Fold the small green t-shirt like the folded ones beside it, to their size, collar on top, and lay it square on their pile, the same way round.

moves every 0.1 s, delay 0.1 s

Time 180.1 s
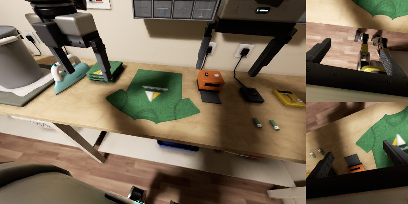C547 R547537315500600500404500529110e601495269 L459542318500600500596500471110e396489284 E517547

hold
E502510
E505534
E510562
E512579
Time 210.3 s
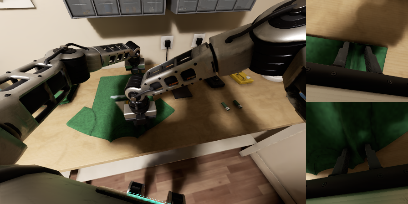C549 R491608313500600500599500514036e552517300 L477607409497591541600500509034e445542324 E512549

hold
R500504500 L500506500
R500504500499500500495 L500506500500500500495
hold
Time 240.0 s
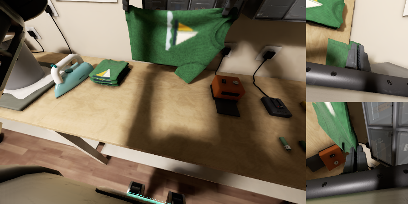C549 R568521379514583555520444580004e587496285 L476521402474576559525446581003e443502319 E512549

R501499504
R500499502501499499500 L500499500500499500500
hold
hold
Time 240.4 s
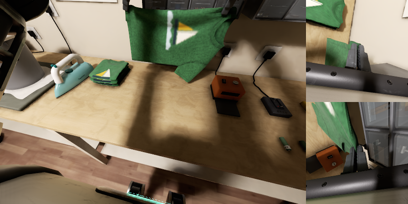C549 R568521381513582556518443580004e586497286 L476521402473576559523446581003e444502319 E512549

L500500500
hold
hold
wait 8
R500501498500500501500 L500501498
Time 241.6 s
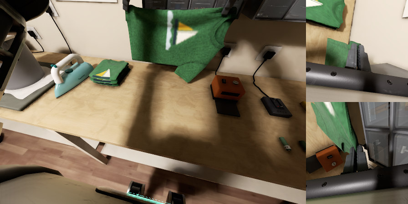C549 R568521381513582556518443580004e586497286 L476521402473576559523446581003e444502319 E512549

R500503495 L499502496
R500504494 L499503494
R499504493499500500500 L498504493499500501500
R498505491498500500500 L498506492
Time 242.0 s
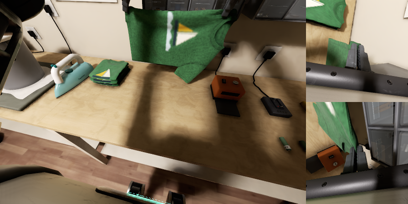C549 R568523379513582556519443580004e589497285 L475522400473576559523446581003e442502319 E512549

R498507490 L497508490499500500500
R498508489499500500500 L497509489499500500500
R497509488498500501500 L497510487498500500500
R497511486 L497511486
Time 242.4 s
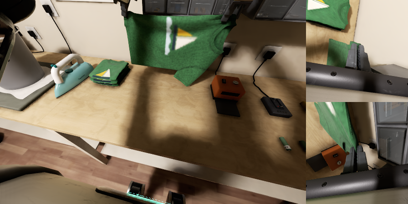C549 R567526375513583554519445581004e592497283 L474526396473577558524447581003e437503318 E512549

R496513484498500500500 L497512485498500500500
R496513483498500500500 L497513484
R496514483498500501500 L496514483498500501500
R497514483498500501500 L496515483
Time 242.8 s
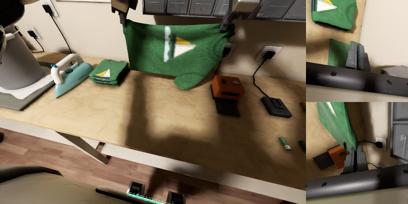C549 R566531368512585552520447582004e597498280 L473531389472578556524449582003e431504318 E512549

R497515483498500500500 L497514483498499500500
R496515484498500500500 L496514483498499500500
R496515484498500500500 L496515483498500500500
R496514483498500500500 L496515484498500501500
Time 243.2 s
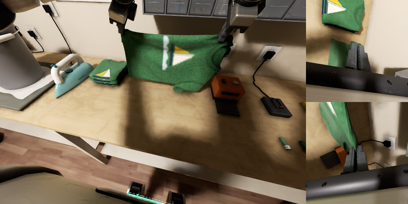C549 R564538360511586550520449584004e601499277 L471538381472579554524451584003e425506317 E512549

R496514483497499501500 L496515484498500501500
R497515483 L496515483498500500500
R496515483498500500500 L496515483498500500500
R496515483498500500500 L496515483498500500500
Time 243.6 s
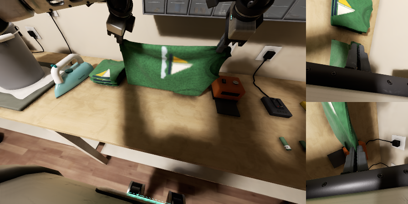C549 R562544353510588547520452585004e605501275 L469544374471580552525453585003e420509316 E512549

R496515484498500500500 L497515484498500501500
R496515484498500501500 L497515484498499501500
R496516483498500501500 L496516483498499500500
R496516483497500500500 L496516483498500500500
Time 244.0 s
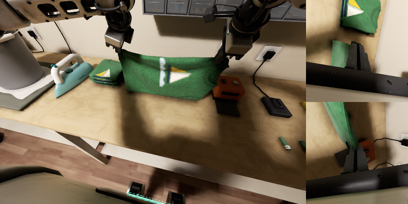C549 R560551346510589545521454586004e608503273 L468551367470581550525456586003e417511315 E512549

R496515483e504501496 L496515483498500501500
R497516483498500500500e505501495 L496515483498500501500
R497516483498500501500 L497516483498500500500
R496516483497500501500 L497516484498500500500
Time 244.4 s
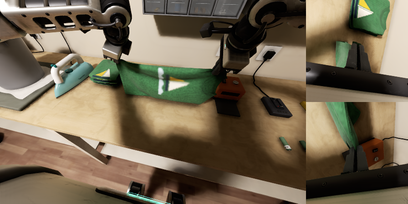C549 R558559337510590542521457588004e611504271 L466559358470582548526458587003e412515314 E512549

R496516484 L496516484498499500500
R496515484498500500500 L496516483498499501500
R496515483498500500500 L496516483498500501500
R497516483498499501500 L496516483498500500500
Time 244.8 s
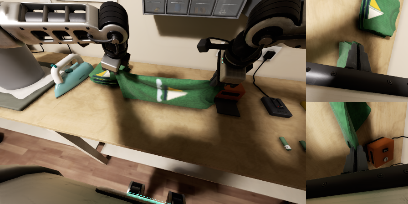C549 R557565331509592539522460589004e612506270 L464565352469583546526461588003e411517313 E512549

R497517483498499501500 L496516484498500500500
R496516483497500500500 L496516484498500501500
R496516484497500500500 L496516483498500501500
R496516484 L496516483498500500500e497503498
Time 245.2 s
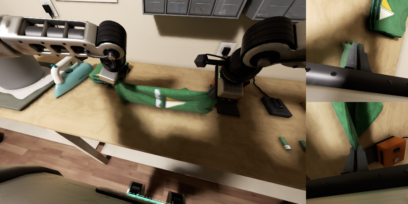C549 R555572323508593536521463590004e613509270 L462572345468584544526463589003e408520312 E512549

R496516483498500501500 L497516483498500500500
R496516483e500503501 L496516483498500501500
R496517483498500500500 L496517484498500501500
R496516483498500500500 L496517484498499500500
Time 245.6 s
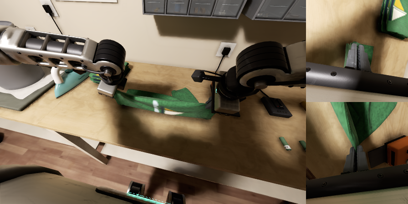C549 R553579316508594534522465591004e614511270 L461579337468585542527466590003e407522312 E512549

R496517483497500501500 L496516483498499500500
R496517484 L497516483498500501500
R496517483498500500500 L497517483498500501500
R496516483498500500500 L496517483498500500500
